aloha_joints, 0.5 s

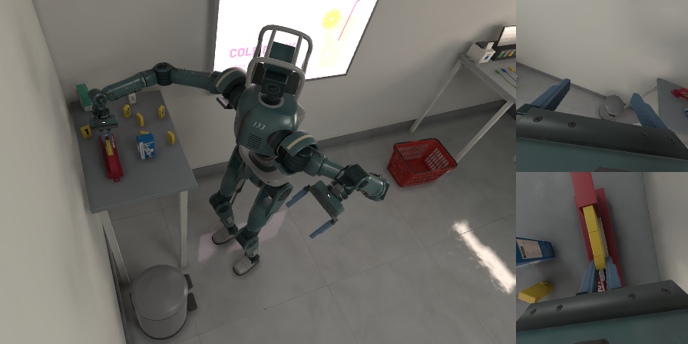R joints 74 55 -76 59 -78 80 -75, 558 -398 71, 9 34 -94, 97 -23 1, 14. L joints 100 127 -50 126 -65 74 4, 268 464 411, 84 -6 -54, -5 -100 3, 110. Torso joints 477. Base. Camera 826 734 1298, -48 -42 -77, -79 59 17
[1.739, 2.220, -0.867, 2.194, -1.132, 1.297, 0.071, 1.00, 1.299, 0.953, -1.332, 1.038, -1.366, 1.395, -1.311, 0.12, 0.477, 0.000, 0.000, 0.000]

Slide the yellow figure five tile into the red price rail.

[1.738, 2.220, -0.867, 2.194, -1.132, 1.297, 0.071, 1.00, 1.298, 0.956, -1.331, 1.041, -1.365, 1.394, -1.312, 0.26, 0.477, 0.000, 0.000, 0.001]
